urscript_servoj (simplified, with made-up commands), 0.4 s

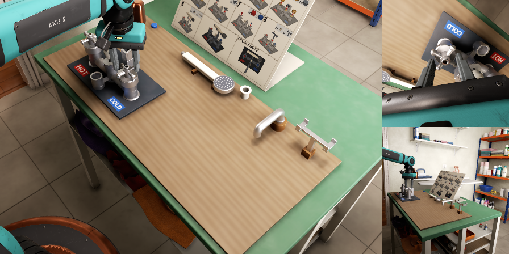R joints -21 -9 110 0 79 -26, 524 180 128, 0 0 -100, -73 68 0, 43. Camera 198 -506 790, 39 49 -78, 79 -61 1
servoj([-0.3717, -0.1620, 1.9257, -0.0035, 1.3793, -0.4454])
rq_move(155)

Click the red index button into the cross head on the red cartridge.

servoj([-0.4559, -0.1134, 1.8070, -0.0004, 1.4455, -0.5085])
